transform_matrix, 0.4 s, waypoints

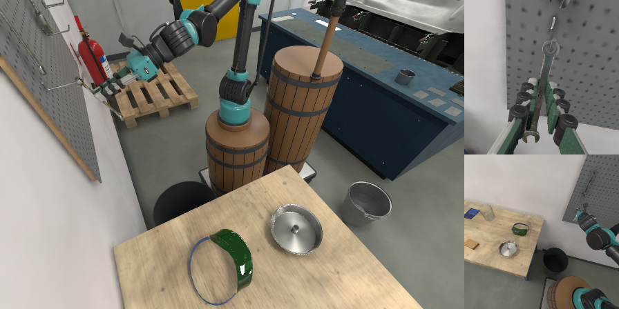R 762 167 308, 92 1 -38, 1 -100 -1, 12. Camera 713 804 659, -33 -57 -75, -87 49 2
matrix: 0.382 0.011 0.924 0.762 -0.003 -1.000 0.013 0.167 0.924 -0.008 -0.382 0.308; gripper: 0.012

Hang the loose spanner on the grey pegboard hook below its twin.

matrix: 0.129 0.013 0.992 0.789 -0.001 -1.000 0.014 0.169 0.992 -0.003 -0.129 0.298; gripper: 0.000
